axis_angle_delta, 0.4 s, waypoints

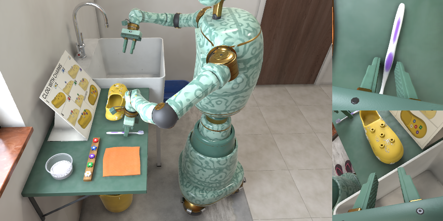R 507 -248 213, 22 64 -74, 95 -32 0, 35. L 486 208 15, 24 1 -97, 0 -100 -1, 26. Base. Camera 303 1149 939, -1 -77 -64, -100 1 0

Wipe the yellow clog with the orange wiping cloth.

right position: 0.0 0.0 0.0
left position: -0.1 0.0 1.0
